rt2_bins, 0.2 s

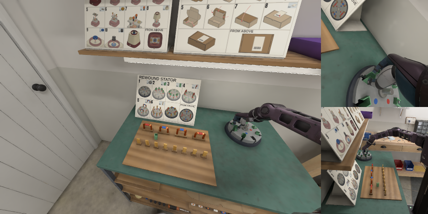R 486 -504 937, -10 2 -100, 100 0 -10, 5, tips 12 27 104, 13 52 105, 6 36 57, -8 35 50, -18 34 46. Base. Head -7 39. Camera 135 -15 1418, 77 -10 -63, -13 -99 0

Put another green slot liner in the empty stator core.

0 126 127 122 128 115 128 255 128 128 128 128 128 128 128 128 128 128 128 128 128 128 128 128 128 128 128 128
